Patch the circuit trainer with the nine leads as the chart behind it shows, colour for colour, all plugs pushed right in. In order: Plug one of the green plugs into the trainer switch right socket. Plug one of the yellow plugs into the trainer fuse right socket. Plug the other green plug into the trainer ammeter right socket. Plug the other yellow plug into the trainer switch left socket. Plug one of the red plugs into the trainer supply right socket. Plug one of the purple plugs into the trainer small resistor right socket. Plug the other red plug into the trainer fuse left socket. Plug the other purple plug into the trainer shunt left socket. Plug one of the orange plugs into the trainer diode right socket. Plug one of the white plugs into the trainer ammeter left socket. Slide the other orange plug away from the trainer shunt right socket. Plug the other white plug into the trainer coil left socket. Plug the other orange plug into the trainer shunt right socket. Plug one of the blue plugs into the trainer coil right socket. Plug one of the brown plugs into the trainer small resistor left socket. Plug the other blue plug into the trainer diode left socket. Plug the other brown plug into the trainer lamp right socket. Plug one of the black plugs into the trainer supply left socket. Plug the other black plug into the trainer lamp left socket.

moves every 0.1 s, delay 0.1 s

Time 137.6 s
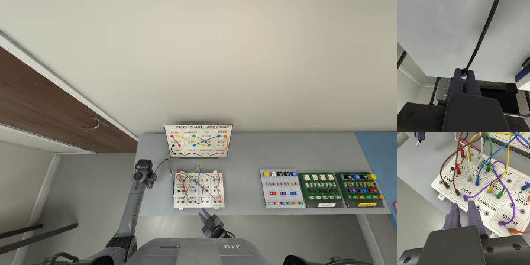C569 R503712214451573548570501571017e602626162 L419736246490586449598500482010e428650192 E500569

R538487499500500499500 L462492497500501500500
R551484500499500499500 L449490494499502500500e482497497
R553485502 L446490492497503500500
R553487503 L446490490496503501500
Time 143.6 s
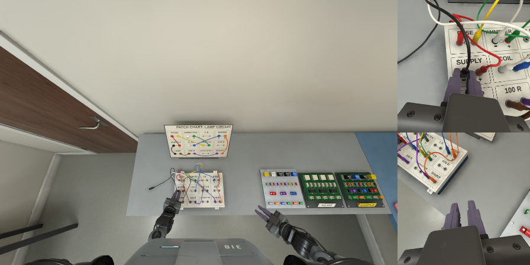C569 R579705218454577545570500571017e643583192 L465741237518575564597500474017e435629149 E500569

hold
hold
hold
hold
L498491492
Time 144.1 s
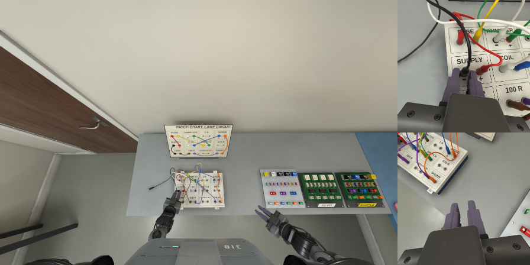C569 R579705218454577545570500571017e643583192 L465741237517575564597500474017e435629149 E500569

L496480485
L494474481495503502500
L494470484490507503500
L494470488487509504500
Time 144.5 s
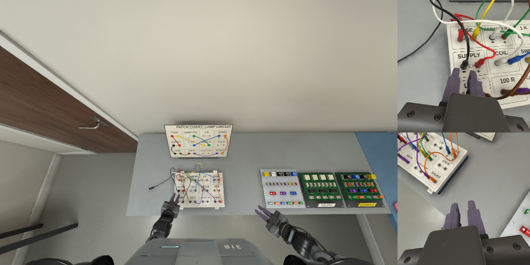C569 R579705218454577545570500571017e643583192 L463733232518577561596500472017e433623143 E500569

L493473491486510505500
L492476494486511506500e487492495
L491477496486511507500
L490478497486511507500
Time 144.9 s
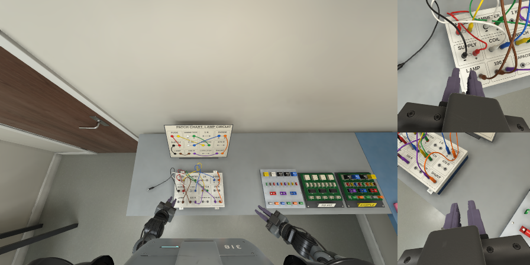C569 R579705218454577545570500571017e643583192 L460721228519589541591500458017e426616138 E500569

L489480498487511508500
L487482500487511509500
L486484502487510509500
L485486504487510509500
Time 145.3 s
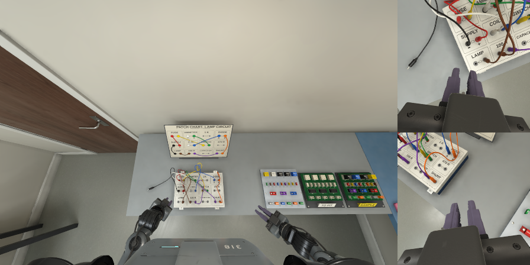C569 R579705218454577545570500571017e643583193 L455711227512597519582501443017e421618140 E500569

L484488505487511510500
L482491507488511510500
L480495509489510511500
L481499511489510511500
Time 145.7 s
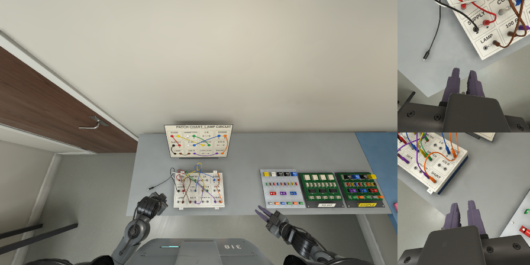C569 R579705218454577545570500571017e643583193 L448706229499600500572500430017e411626151 E500569

L479503513489511512500
L480509514490511512500
L478515516491510513500
L477524518491510513500
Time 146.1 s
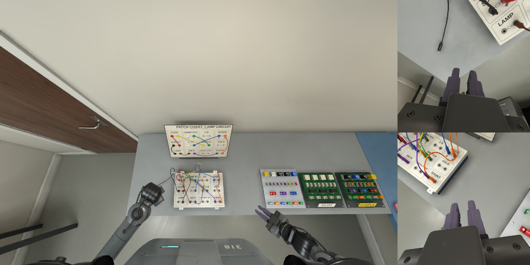C569 R579705218454577545570500571017e643583193 L439707235480597486559501420017e403634168 E500569

L477532519491511513500
L480541517493510512500
L483547514495508510500
L487548510496506508500
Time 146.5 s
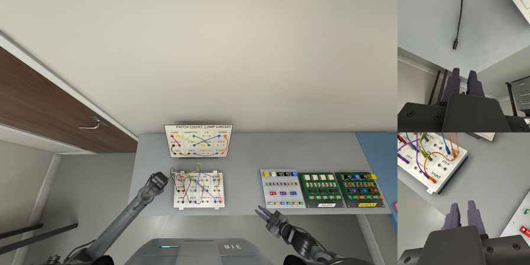C569 R579705218454577545570500571017e643583193 L429721243459589479546500411017e401641187 E500569

L491546507497505506500
L494537504498504504500
L497525502499502503500
L498512501
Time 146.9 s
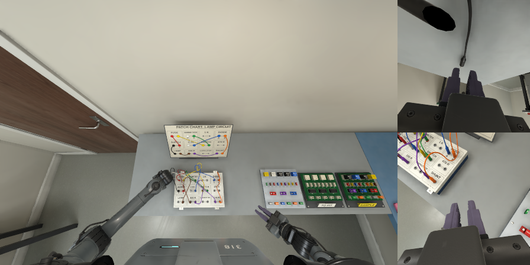C569 R579705218454577545570500571017e643583193 L425741246448583478539500408017e405645201 E500569

hold
L500500499
hold
hold
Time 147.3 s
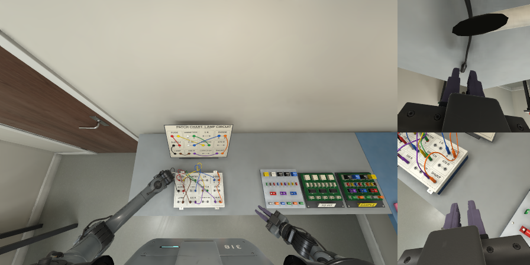C569 R579705218454577545570500571017e643583193 L424744246447582478538501408017e406645203 E500569

L500500500
L498501499499500501500
L494502497498501504500
L490503496497501508500
L486504495496500510500
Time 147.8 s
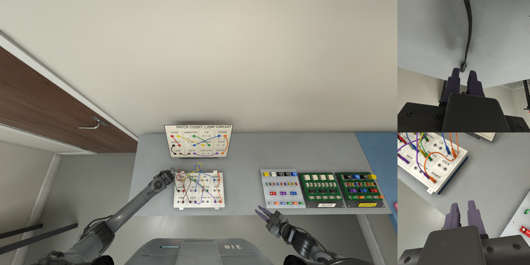C569 R579705218454577545570500571017e643583193 L423744246444580477538500407017e406645204 E500569

L486506494495500511500
L486508493495501511500
L488510495497500508500
L493513497499500504500
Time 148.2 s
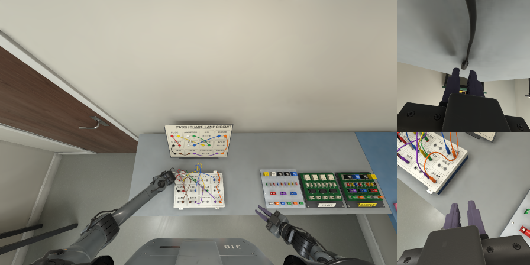C569 R579705218454577545570500571017e643583193 L417747243432568473537500407017e410647210 E500569

L497511499
L500505500
hold
L500500500500500500483
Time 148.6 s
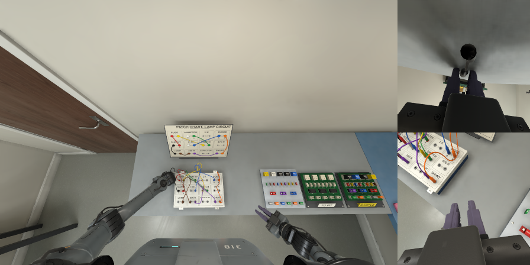C569 R579705218454577545570500571017e643583193 L415751242430565472537500407017e413647213 E500569

hold
L500500500
hold
hold
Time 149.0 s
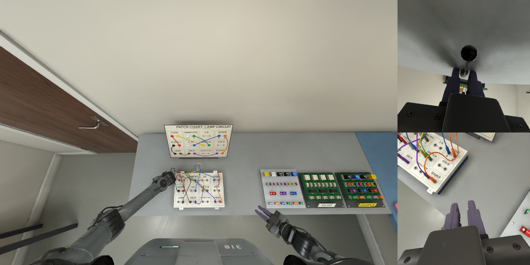C569 R579705218454577545570500571017e643583193 L415751242430565472537500407017e413647213 E500569

hold
hold
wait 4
Le505501498
L500499500500500499500
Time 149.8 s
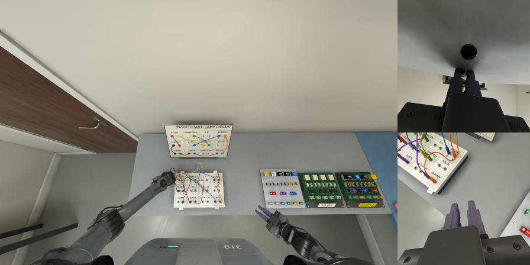C569 R579705218454577545570500571017e643583192 L415751243430565472537500407010e414648213 E500569

L502490499501498496500
L502478500503496494500
L504464497504494493500
L508454494504492492500
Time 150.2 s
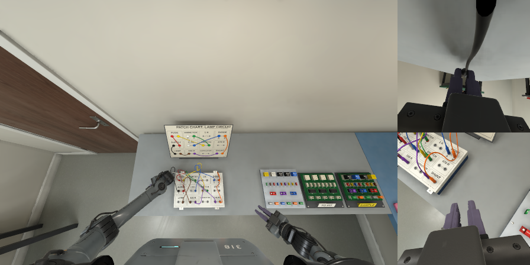C569 R579705218454577545570500571017e643583192 L416744242435571471541500409010e409646208 E500569

L512451493505490490500
L514452493506490488500
L515457492508490487500e488487464
L516462491509491487500
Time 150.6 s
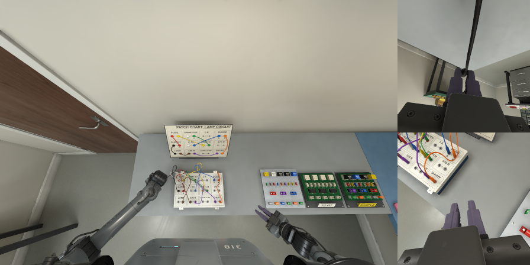C569 R579705218454577545570500571017e643583192 L421723240453583470553500415010e399641193 E500569

L519465489509491487500
L523465487510490488500
L528466484510488489500
L532469481509488490500
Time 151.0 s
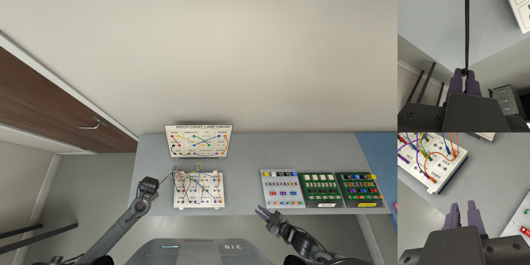C569 R579705218454577545570500571017e643583192 L430708234474594478565501424010e397635177 E500569

L534478480510489490500
L533488481511490489500
L530497484513491489500
L528504488514493489500
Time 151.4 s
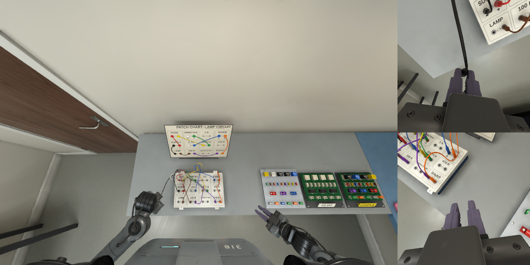C569 R579705218454577545570500571017e643583192 L445699226492599491577500436010e395628165 E500569

L524509491515495489500e551476438
L522513491515495489500e567467432
L519518492515495490500e548466453
L516521495516496490500e522475475
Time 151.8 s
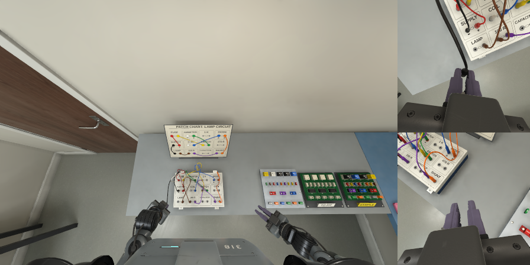C569 R579705218454577545570500571017e643583193 L455704222508599512582500443010e412617143 E500569

L517524495516497489500
L516527496516497489500
L512530498516498490500
L510533500516498490500
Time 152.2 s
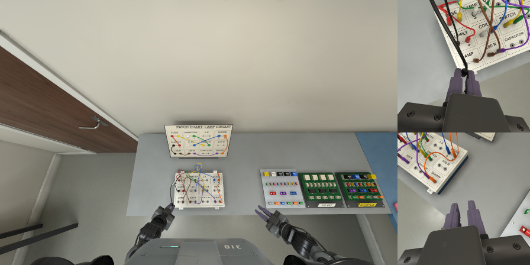C569 R579705218454577545570500571017e643583192 L462715220522591536585500448010e418610136 E500569

L508535502515498491500
L506535503514499492500
L503530502510500495500
L501522501504500497500
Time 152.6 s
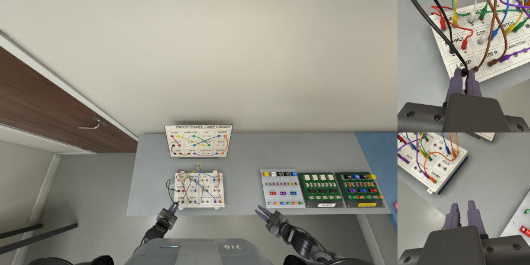C569 R579705218454577545570500571017e643583192 L465730221531577555587501450010e418617140 E500569

L500512501
L500504500500500500500
hold
hold
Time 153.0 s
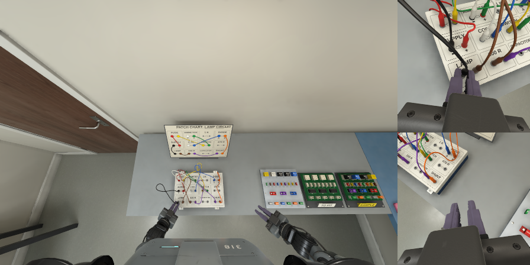C569 R579705218454577545570500571017e643583192 L465734221533575557587500450010e419621143 E500569

hold
hold
hold
hold
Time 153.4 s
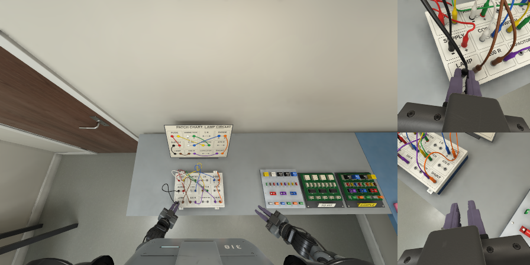C569 R579705218454577545570500571017e643583192 L465734221533575557587500450010e419621143 E500569

hold
hold
L500502501
L500504501
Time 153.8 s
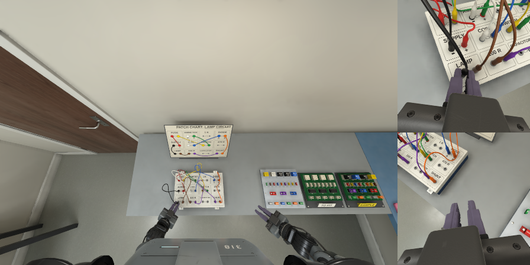C569 R579705218454577545570500571017e643583192 L465734221533576557587500450010e419621143 E500569

L500505501
L500506500
L499509499
L499512499
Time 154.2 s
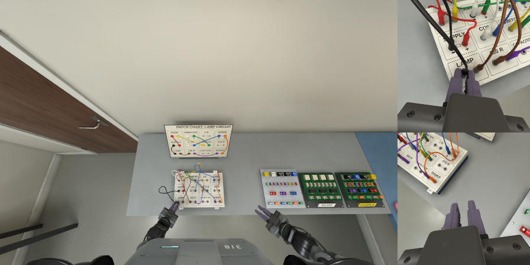C569 R579705218454577545570500571017e643583192 L465737222533575557587500450010e420622144 E500569

L498514497
L498514496
L498514497
L497509496
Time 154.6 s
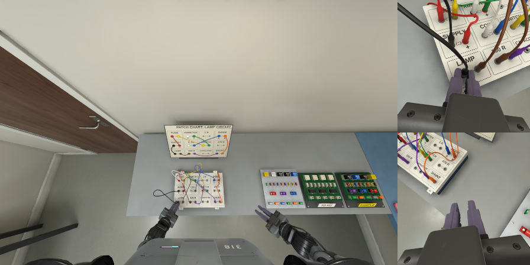C569 R579705218454577545570500571017e643584192 L465740221534573559587500450010e420624146 E500569

L498506498
L499503499497500502510
L499503499497500502507
hold
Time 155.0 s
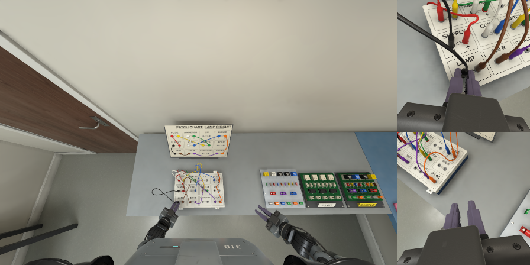C569 R579705218454577545570500571017e643583192 L465740221534574558587500450010e420624146 E500569

hold
hold
hold
hold
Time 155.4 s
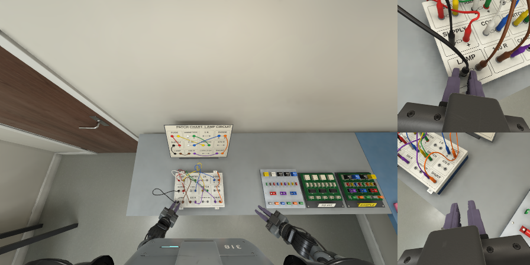C569 R579705218454577545570500571017e643583192 L465740221533575557587500450017e420624146 E500569

hold
L497491494
L493481488
L490471482500499500500
